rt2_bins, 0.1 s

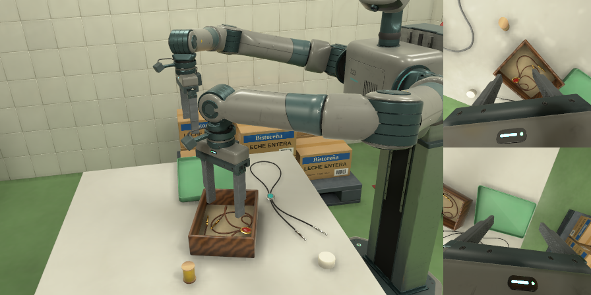R 681 -122 185, 0 0 -100, 0 -100 0, 128. L 685 281 120, 0 0 -100, 50 -87 0, 85. Camera 882 1046 651, -22 -87 -43, -96 27 -5

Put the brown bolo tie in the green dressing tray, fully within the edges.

0 128 128 128 128 128 128 0 128 128 127 129 127 128 165
